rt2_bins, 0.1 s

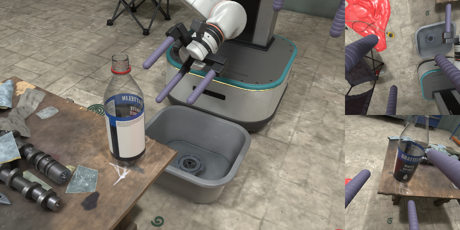R 735 76 508, 93 -15 -34, 21 -54 81, 116. L 674 322 704, 0 0 -100, 0 -100 0, 116. Camera 1233 349 890, -69 -36 -63, -48 88 3

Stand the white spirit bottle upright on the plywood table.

1 128 128 128 128 128 128 0 128 128 128 128 128 128 0
